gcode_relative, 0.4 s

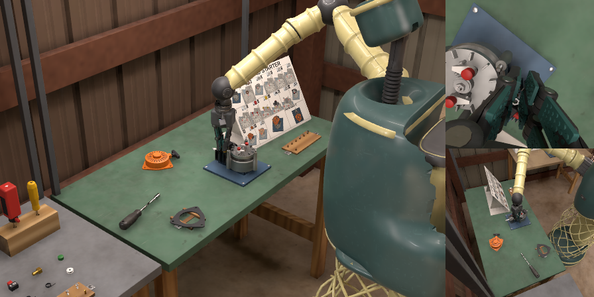R 727 -142 117, 0 0 -100, 95 32 0, 9. Base. Camera -509 1472 1279, 53 -69 -50, -79 -61 0

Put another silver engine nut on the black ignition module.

G91 G1 X0.3 Y-1.0 Z-5.8 A0.0 B0.0 C0.0 S0.2
